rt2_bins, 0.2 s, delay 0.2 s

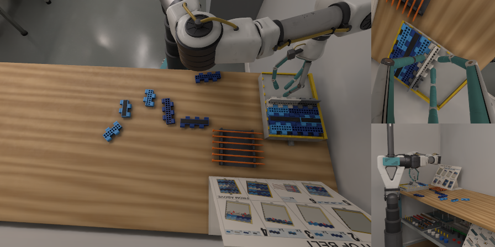R 605 -309 119, 10 -24 -97, -38 89 -26, 33, tips 0 -29 200, 17 10 199, -17 10 200. Base. Camera 406 -770 682, -14 31 -94, 92 40 0

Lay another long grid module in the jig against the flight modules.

0 93 124 128 135 132 138 208 128 128 128 128 128 128 128 128 128 128 128 128
